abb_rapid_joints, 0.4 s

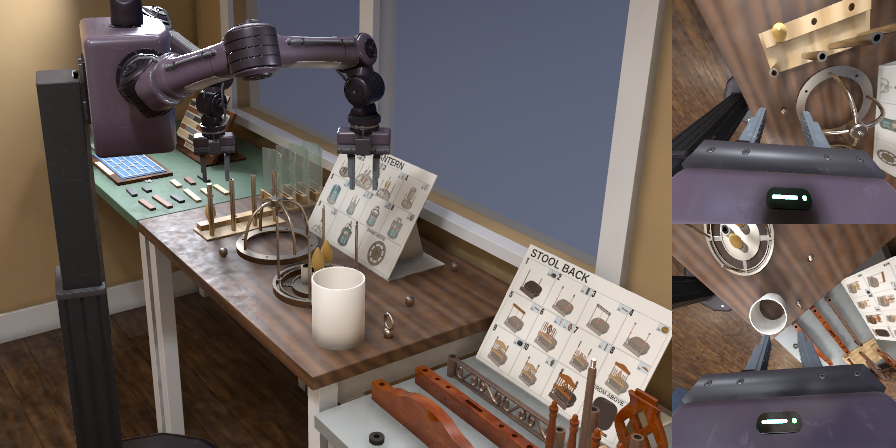R joints 126 52 -128 96 -79 20 61, 499 -325 366, 0 0 -100, 93 -38 0, 38. L joints 101 78 -128 138 -69 -18 48, 276 271 206, 0 -1 -100, 99 -13 0, 50. Torso joints 924. Base. Camera -79 -1969 990, 28 88 -38, 95 -30 0
T_ROB_R: MoveAbsJ [126.2,52.2,-128.5,96.4,-78.8,19.8,61.1], vmax, fine, tool0;
T_ROB_R: g_MoveTo 37.7;
T_ROB_L: MoveAbsJ [100.9,77.5,-127.5,137.9,-68.8,-17.9,48.4], vmax, fine, tool0;
T_ROB_L: g_MoveTo 50.2;
Set_torso [924.3];
Set_base [0.0,0.0,0.0];

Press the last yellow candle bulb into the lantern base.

T_ROB_R: MoveAbsJ [125.6,52.0,-128.6,96.1,-78.3,19.6,61.2], vmax, fine, tool0;
T_ROB_L: MoveAbsJ [96.4,94.3,-126.9,126.8,-65.0,-17.8,31.1], vmax, fine, tool0;
Set_torso [927.4];
Set_base [-0.1,0.0,0.0];
